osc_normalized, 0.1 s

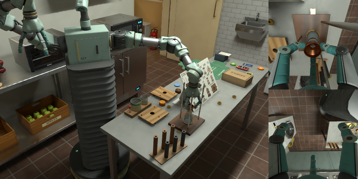R 364 -266 607, 0 0 -100, 0 100 0, 142, tips 0 -82 147, 71 41 147, -71 41 147. L 451 582 151, -1 0 -100, 48 88 0, 45, tips 0 29 146, 28 -16 146, -26 -15 146. Base. Camera 1528 -109 1001, -83 24 -51, 28 96 -1

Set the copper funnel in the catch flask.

[0.000, 0.000, 0.000, 0.000, 0.000, 0.000, -1.00, 0.000, 0.000, 0.000, 0.000, 0.000, 0.000, 0.000, 0.000, 0.000, -0.001, 0.002, -0.028, 0.000, 0.000, 0.000, 0.58, 0.000, 0.000, 0.000, 0.000, 0.000, 0.000, 0.000, 0.000, 0.000, 0.000, 0.000, 0.000]
